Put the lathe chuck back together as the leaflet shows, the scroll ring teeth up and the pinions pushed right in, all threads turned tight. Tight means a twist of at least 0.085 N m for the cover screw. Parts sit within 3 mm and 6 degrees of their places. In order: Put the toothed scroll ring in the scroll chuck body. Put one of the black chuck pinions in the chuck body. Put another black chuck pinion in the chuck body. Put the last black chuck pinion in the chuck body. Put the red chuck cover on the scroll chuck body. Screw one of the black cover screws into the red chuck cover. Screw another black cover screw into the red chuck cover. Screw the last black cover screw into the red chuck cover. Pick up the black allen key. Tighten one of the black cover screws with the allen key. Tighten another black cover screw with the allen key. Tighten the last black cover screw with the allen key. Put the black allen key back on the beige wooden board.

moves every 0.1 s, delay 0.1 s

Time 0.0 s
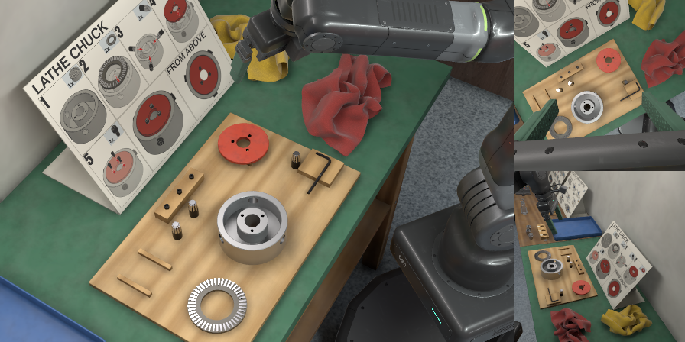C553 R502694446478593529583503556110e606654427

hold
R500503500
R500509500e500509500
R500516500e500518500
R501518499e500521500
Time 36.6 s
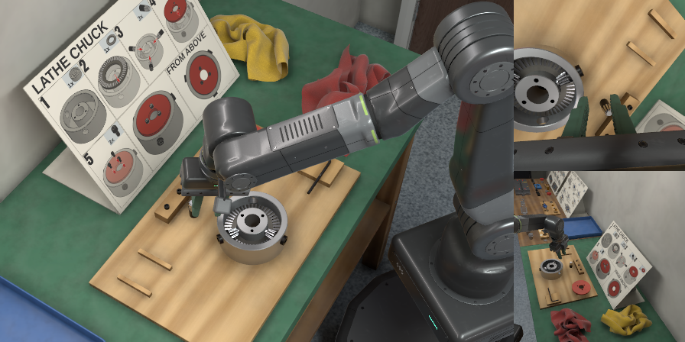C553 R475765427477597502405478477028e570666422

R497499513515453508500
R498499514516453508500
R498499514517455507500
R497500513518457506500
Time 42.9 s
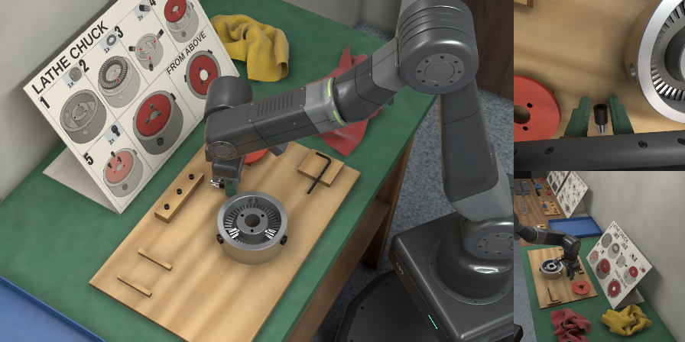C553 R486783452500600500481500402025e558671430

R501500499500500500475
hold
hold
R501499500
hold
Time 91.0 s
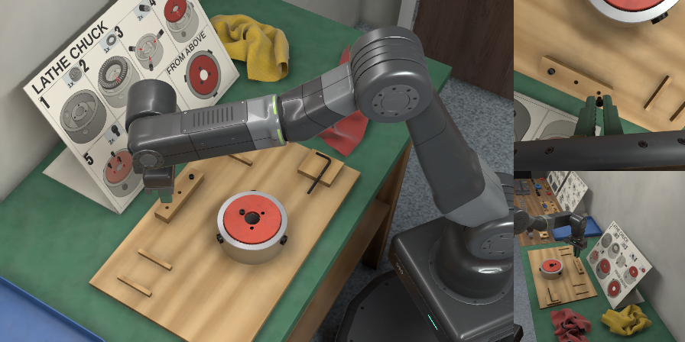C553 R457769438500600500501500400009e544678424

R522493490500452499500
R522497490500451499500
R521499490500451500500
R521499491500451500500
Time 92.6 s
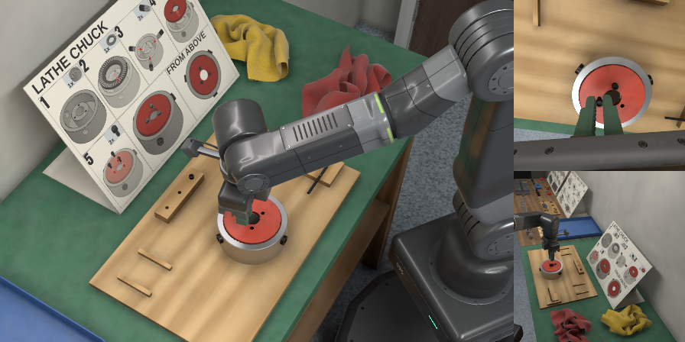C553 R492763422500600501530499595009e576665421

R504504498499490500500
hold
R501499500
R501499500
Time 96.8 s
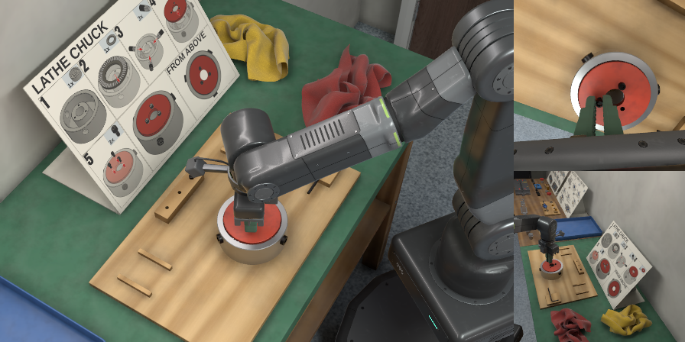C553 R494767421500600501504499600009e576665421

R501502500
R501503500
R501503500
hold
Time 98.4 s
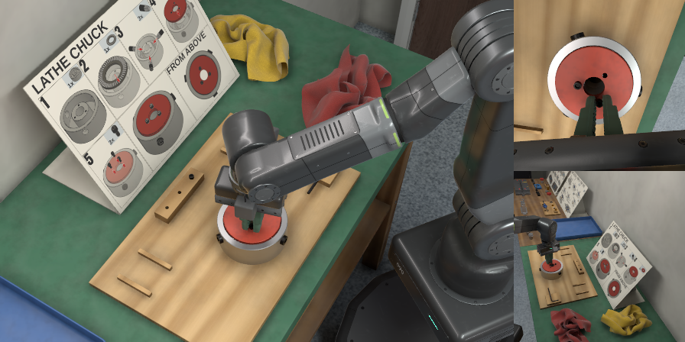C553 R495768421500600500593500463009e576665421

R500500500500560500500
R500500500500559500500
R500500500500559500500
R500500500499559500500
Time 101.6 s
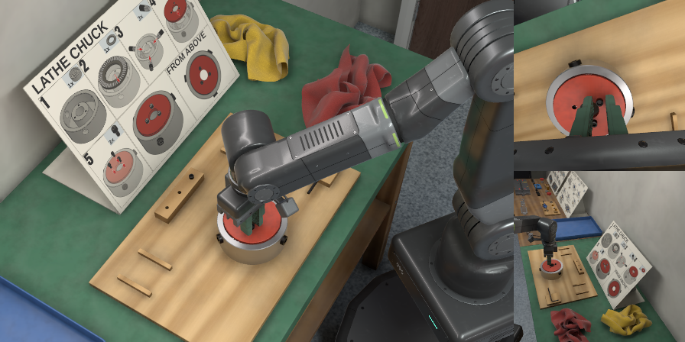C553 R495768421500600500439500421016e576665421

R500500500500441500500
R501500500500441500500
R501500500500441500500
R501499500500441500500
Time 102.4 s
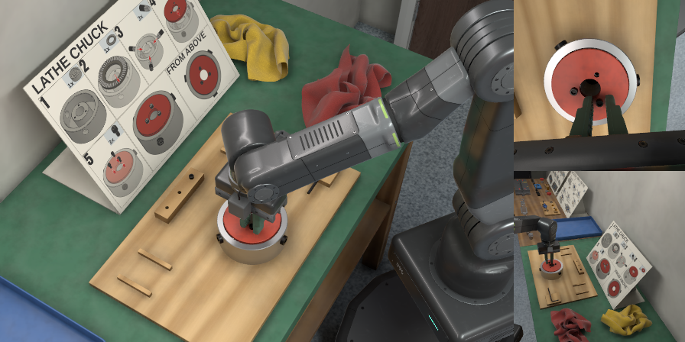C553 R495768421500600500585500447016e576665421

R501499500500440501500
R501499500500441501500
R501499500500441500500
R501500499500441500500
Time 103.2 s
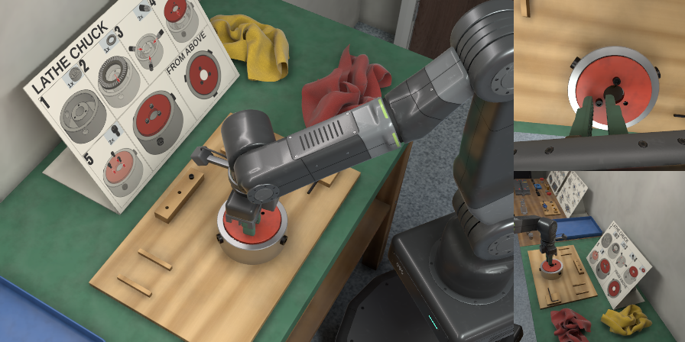C553 R495768421500600500534500594016e576665421

hold
hold
hold
hold
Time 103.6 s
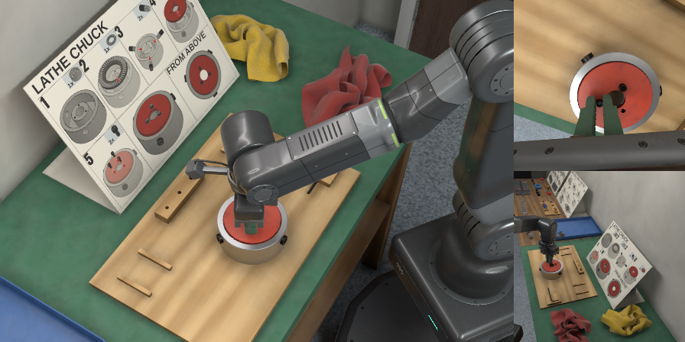C553 R495768421500600500503500600009e575665421

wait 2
R501499500500524500500
R501499500500549500500
R501499500500558500500
R501499500500559500500
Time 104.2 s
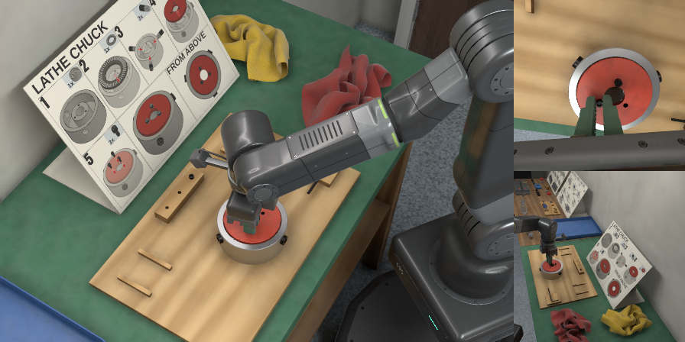C553 R495768421500600500528500596009e575665421

R501499500500560500500
R501499499500559500500
R501499499500559500500
R501499499500559500500
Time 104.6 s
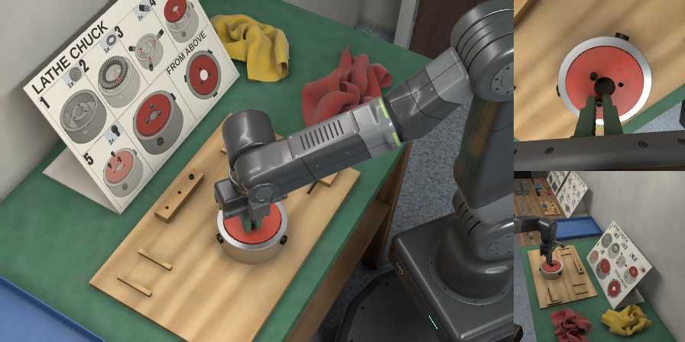C553 R495768421500600500592500538009e576665421

R500499499500559500500
R500499499500559500500
R500499499500559500500
R500499499499559500500
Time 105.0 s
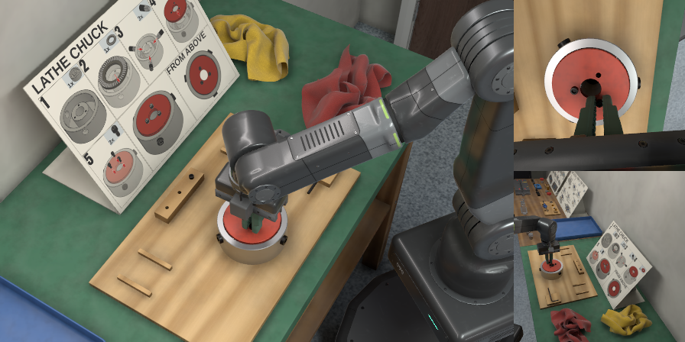C553 R495768421500600500582500443009e576665421

R500499500499560500500
R499499500500560500500
R499500500500559500500
R499500500500559501500
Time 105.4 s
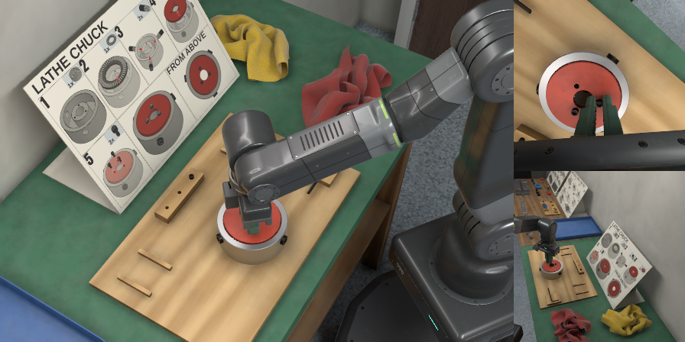C553 R495769421501600500507500400009e575665421

R499500500500559501500
R499500500500559500500
R500500500500559500500
R500500501500559501500
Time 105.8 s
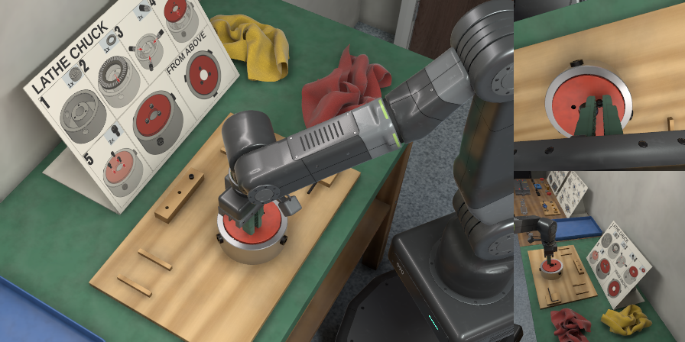C553 R495769420500600500435500424009e575665421

R500500501500559501500
R500500501500560500500
R500500501500560500500
R500500501500559500500
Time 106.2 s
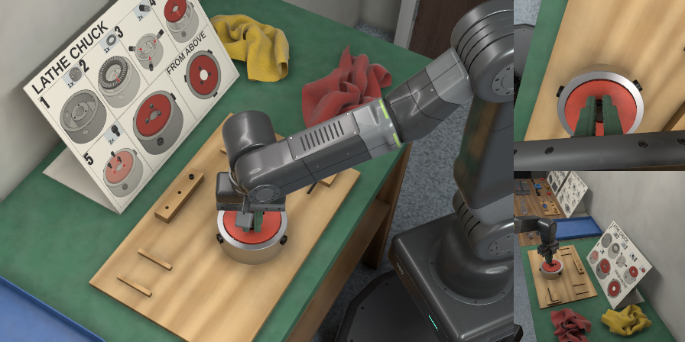C553 R495769420500600499401500514009e576665421

R501500501500559500500
R501500501500555500510
R501500501500535499507
hold
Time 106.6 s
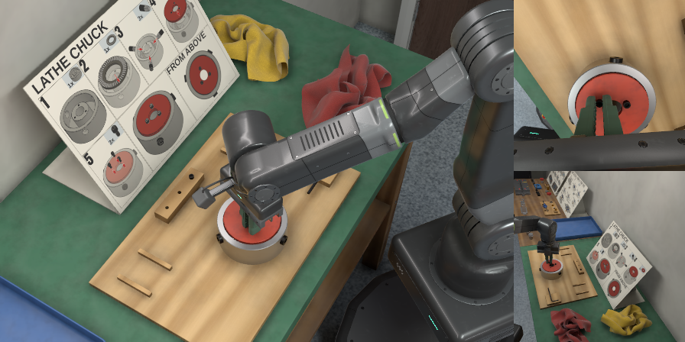C553 R495769420500600499439500579009e576665421

hold
R501499500501496500500
R501499500500475501500
R501500499500453500500
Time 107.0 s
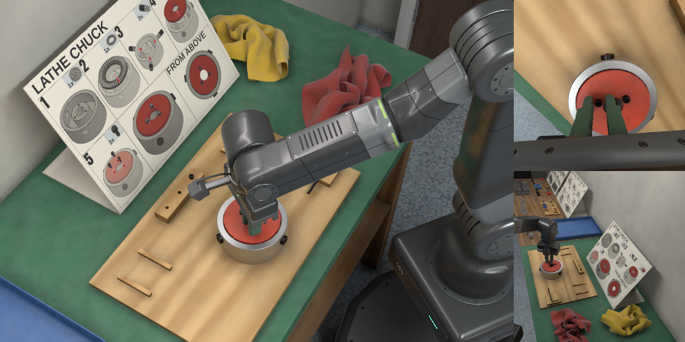C553 R495769421500600500455500589016e575665421

R501500500500443500500
R500500500500441500500
R501499500500440500500
R501499500500440500500
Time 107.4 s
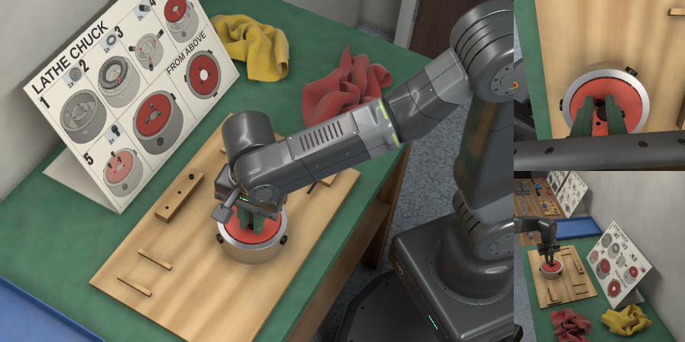C553 R495769421500600500405500531016e575665421

R501499500500441500500
R500500500500441500500
R500500500500441500500
R501500500500441500500
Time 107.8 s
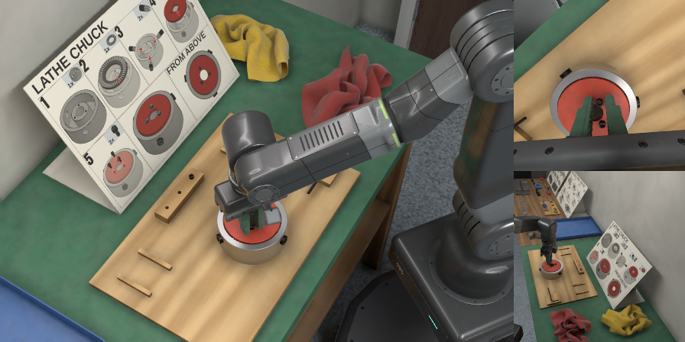C553 R495769421500600500416500445016e575665421

R501499500500441500500
R501499500500441500500
R501499500500441500500
R501500500500441500500
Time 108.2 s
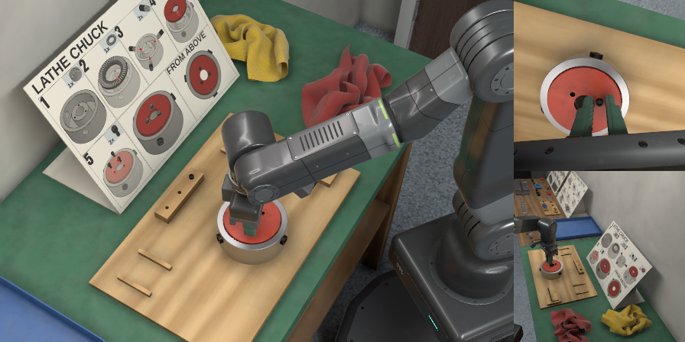C553 R495769421500600500490500401016e575665421

R500500500500440500500
R500500500500440500500
R501499500500441500500
R501499500500441500500
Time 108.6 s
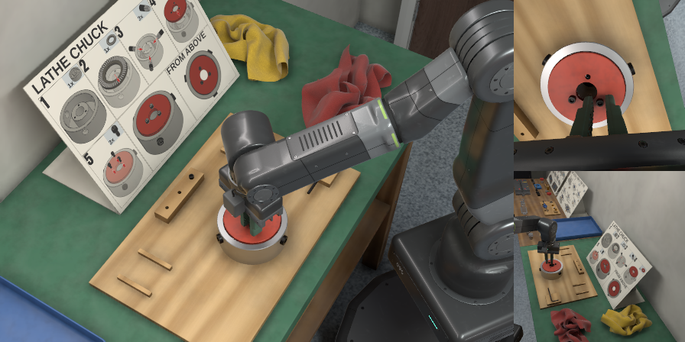C553 R495769421500600500563500423016e575665421

R501499500500441501500
R501500500500441501500
R501500500500441500500
R500500500500441500500
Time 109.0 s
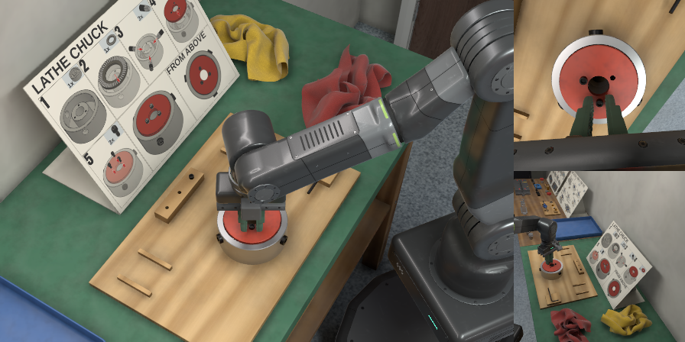C553 R495769421500600500599500511016e576665421

R500499500500441500500
R501499500500441500500
R501500500500441501500
R501500500500444501485
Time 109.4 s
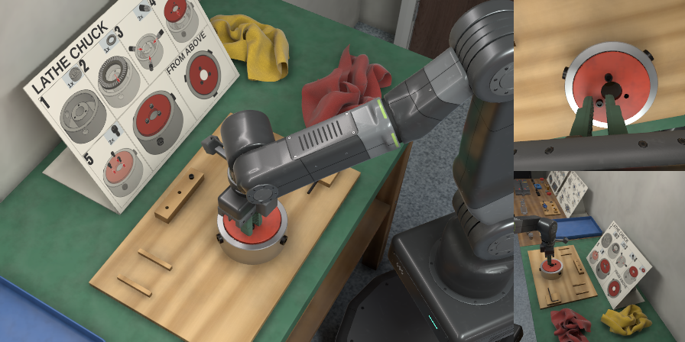C553 R495769421501600500554500584016e575665421

R501499500500465500500
R501499500500488500500
hold
hold
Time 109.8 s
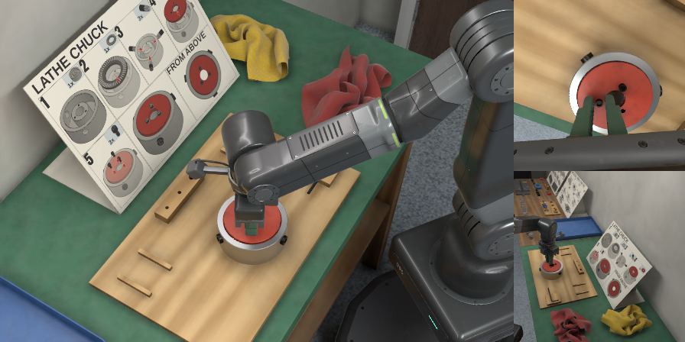C553 R495769421500600500503500600015e576665421

hold
hold
hold
R501500500500525500500
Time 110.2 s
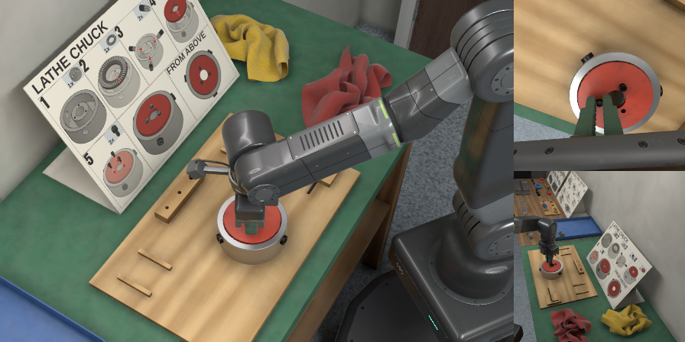C553 R495769421500600500503500600009e576665421

R501500500500549500500
R501500500500558499500
R501500500500559499500
R501500500500559500500
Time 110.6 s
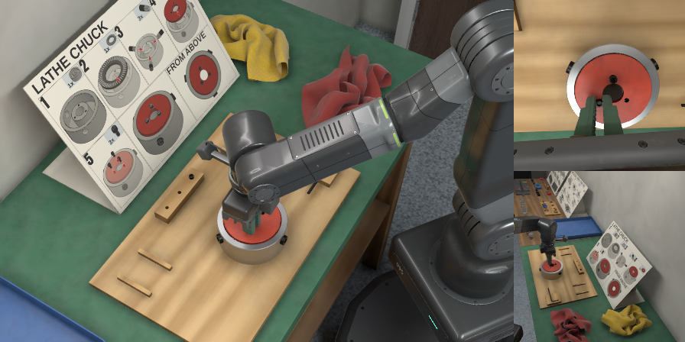C553 R495769421500600500558500582009e576665421

R501500500500559500500
R500500500500559500500
R500500500500559500500
R500500500500560500500
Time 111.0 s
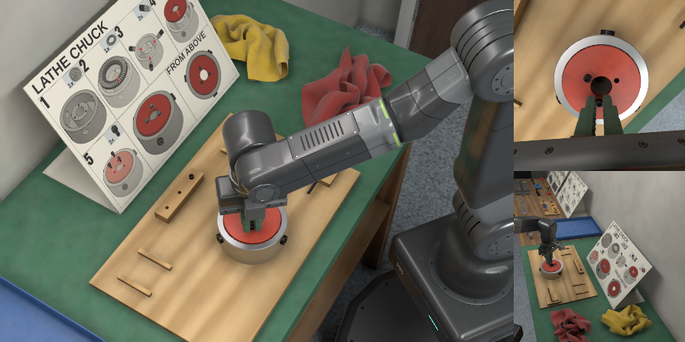C553 R495769421500600500598500518009e576665421

R500500500500560500500
R500500500500559500500
R500500500500559500500
R500500500500559500500
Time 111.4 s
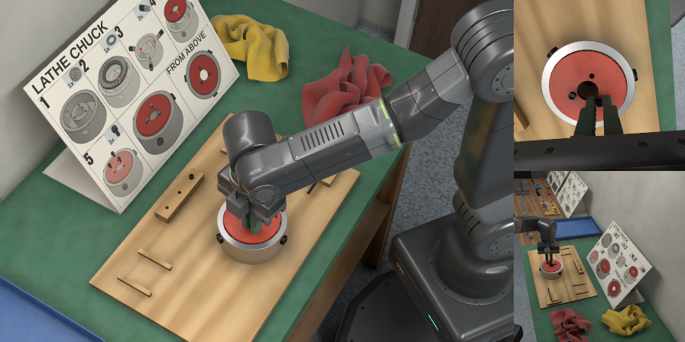C553 R495769421500600500567500426009e576665421

R500500500500559500500
R500500500500559500500
R500500500500559500500
R500500500500559500500
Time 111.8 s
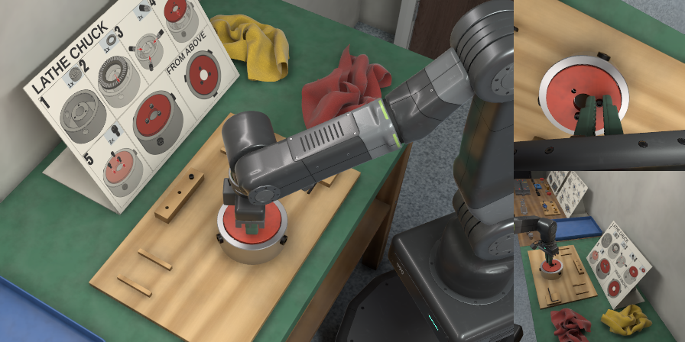C553 R495769421500600500485500401009e575665421

R500500500500560500500
R500500500500560500500
R500500500500559501500
R500500500500559501500
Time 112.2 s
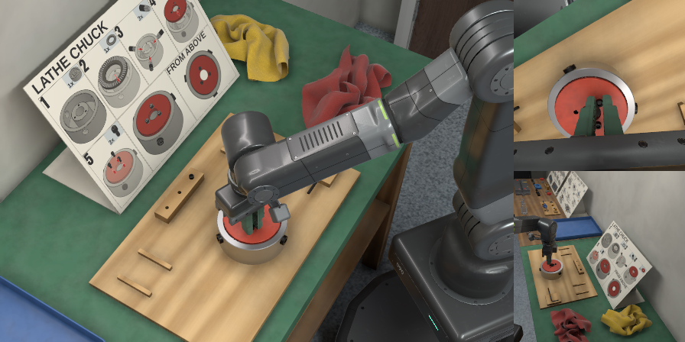C553 R495769420501600500413500450009e575665421

R500500500500559500500
R500500500500559500500
R500500501500559500500
R500500500500559500500
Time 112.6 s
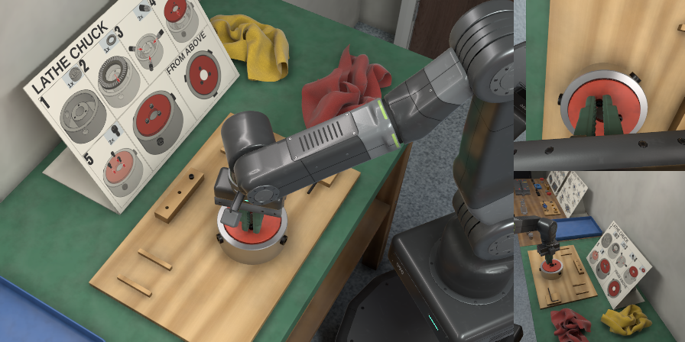C553 R495769420500600500407500536009e575665421

R500500500500555500510
R501500500500535500507
hold
hold
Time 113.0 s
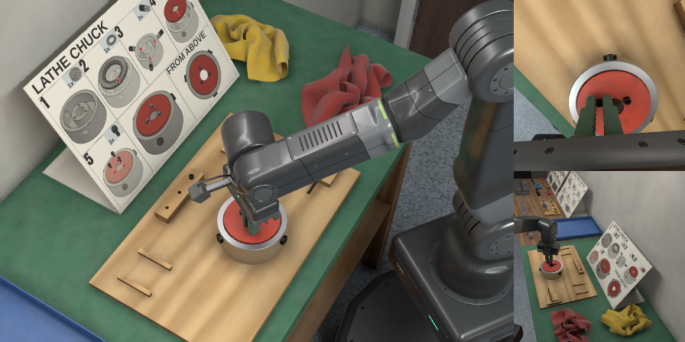C553 R495769421500600500455501589009e575665421

hold
hold
hold
hold
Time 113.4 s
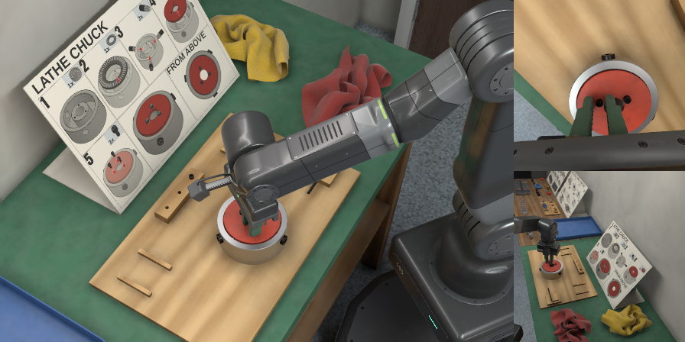C553 R495769421500600499456501590016e575665421

R500499500500496500500
R500499500500476501500
R501499500500454501500
R501499500500443500500
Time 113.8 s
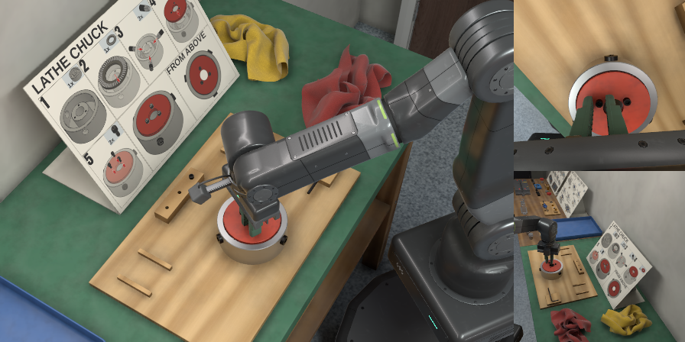C553 R495769421500600500443500582016e575665421

R501500500500441500500
R500500500500441500500
R501499500500440500500
R501499500500440500500
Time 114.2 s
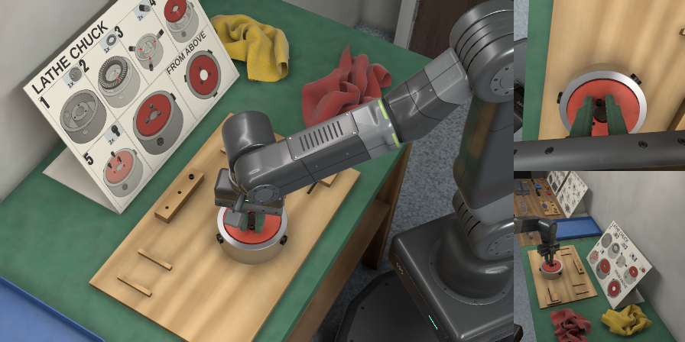C553 R495769421500600500400500509016e575665421

R501500500500441500500
R501500500500441501500
R501500500500441501500
R501499500500441500500
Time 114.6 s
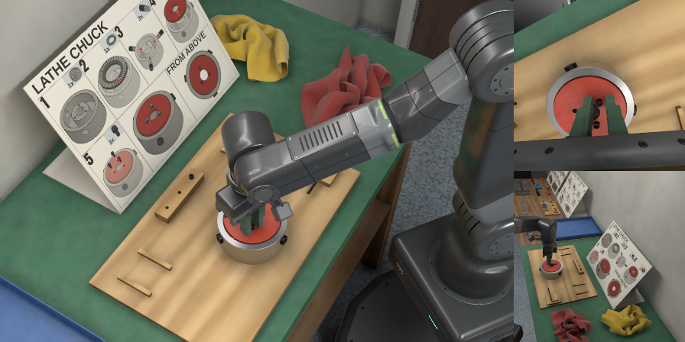C553 R495769421500600500423500436016e575665421

R500499500500441500500
R500500500500441500500
R501500500501441500500
R501499500501441500500
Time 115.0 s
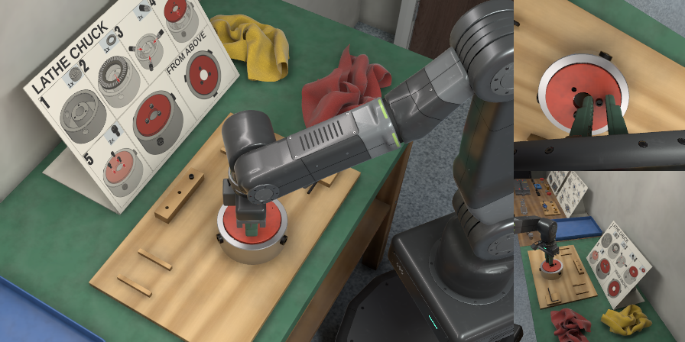C553 R495769421500600499512499401016e575665421

R501499500500440500500
R500499500500440500500
R500500500500441500500
R501500500500441500500
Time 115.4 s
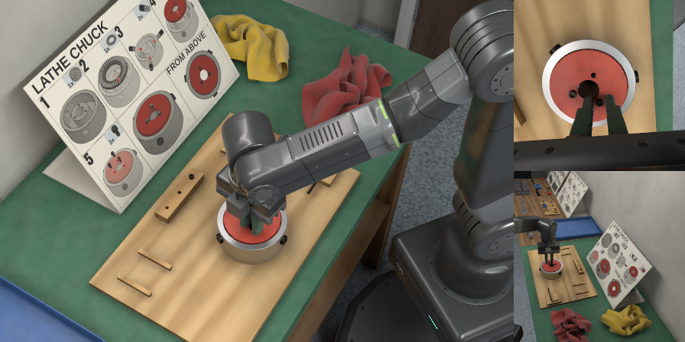C553 R495769421500600500585500448016e575665421

R501500500500441500500
R501499500500441500500
R501499500500441500500
R501499500500441501500
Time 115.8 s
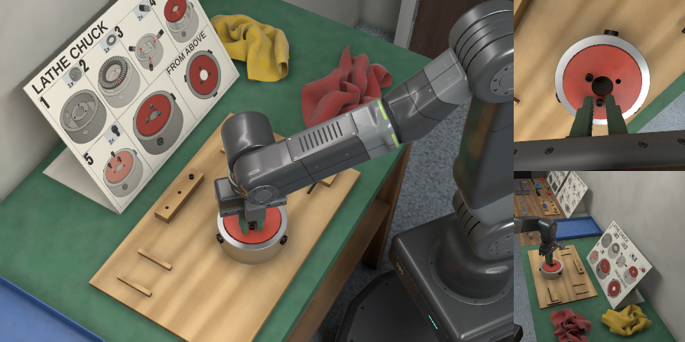C553 R495769421501600500594499533016e575665421

R501500500500441501500
R501500500500441500500
R500500500500445500484
R500499500500465500500
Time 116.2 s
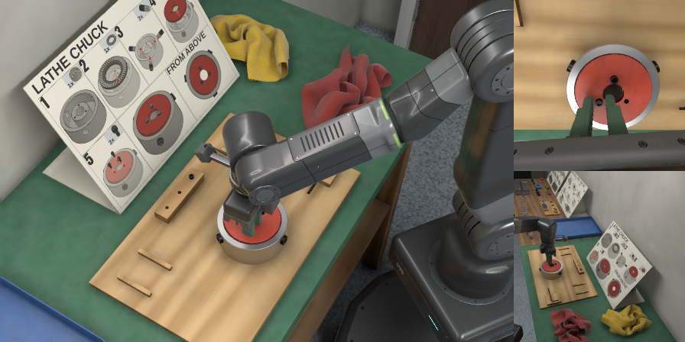C553 R495769421500600500534500594016e575665421

hold
R501499500500498500500
hold
R501500500
